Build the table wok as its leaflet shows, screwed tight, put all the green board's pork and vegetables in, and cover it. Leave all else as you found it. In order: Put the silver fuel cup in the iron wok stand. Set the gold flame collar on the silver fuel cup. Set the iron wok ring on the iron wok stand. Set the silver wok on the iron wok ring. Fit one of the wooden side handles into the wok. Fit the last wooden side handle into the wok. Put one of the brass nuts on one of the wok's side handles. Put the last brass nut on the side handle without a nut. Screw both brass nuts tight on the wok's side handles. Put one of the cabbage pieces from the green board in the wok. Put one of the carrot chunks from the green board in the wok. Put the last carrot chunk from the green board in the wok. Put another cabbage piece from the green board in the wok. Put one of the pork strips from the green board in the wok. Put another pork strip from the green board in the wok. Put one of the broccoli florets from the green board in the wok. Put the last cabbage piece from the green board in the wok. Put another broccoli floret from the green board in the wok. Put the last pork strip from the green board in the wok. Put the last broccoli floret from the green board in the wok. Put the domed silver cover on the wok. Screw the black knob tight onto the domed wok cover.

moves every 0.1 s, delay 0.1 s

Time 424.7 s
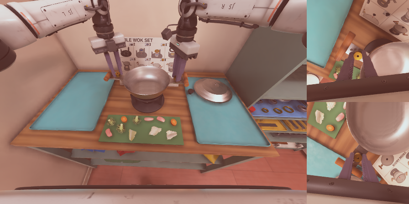C550 R527579354500600500473500596024e576509296 L453579361499600499588502548024e416519297 E500550

R500500500500557500500 L499501499499557500500
R500500500500539500500 L499501499499539500500
R500500500500516500500 L499501499499516501500
hold
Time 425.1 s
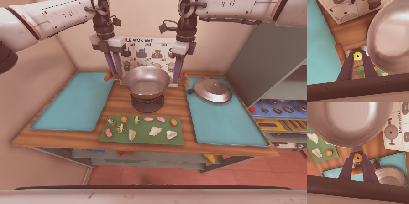C550 R527580354500600500547500588024e575506295 L453580361499600500596501474024e416520297 E500550

hold
R499500500500500500511 L499501499499499500511
hold
hold
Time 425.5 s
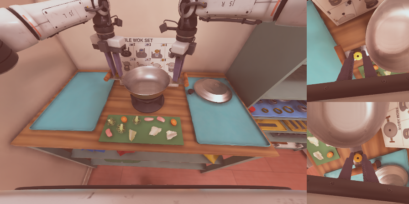C550 R527580354500600500550500587024e574506295 L453580361499600499596501471024e416520297 E500550

hold
hold
L500499500
hold
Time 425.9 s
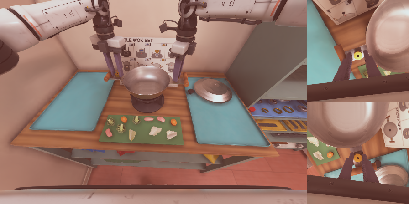C550 R527580354500600500550500587024e574506295 L453580361498600499596501471035e416520297 E500550

hold
hold
R501500500
R501500500500498500500 L500500500500499500500
R501500500500480500500 L500500500501481501500
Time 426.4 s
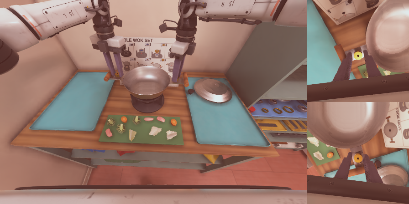C550 R527580354500600500549500587035e574506295 L453580361498600499596501472035e416520297 E500550

R500500500500457500500 L500500500501457501500e500496499
R500500500500445500500 L500500500501444500500
R501501500500442500500 L500500499501441500500
R501500500500441500500 L499501499501441501500
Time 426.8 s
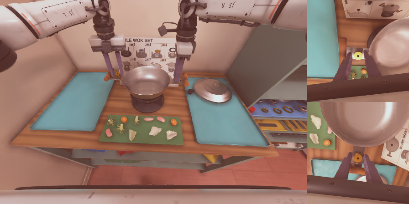C550 R527580353500600500498500600035e575508296 L453580361498600499597502524035e416519297 E500550

R500500500500441500500 L499500500501442501500
R500500500500442500500 L500500500501442500500e500494498
R500500500500442500500 L500500499501441500500
R500500500500442500500 L500499499501441500500
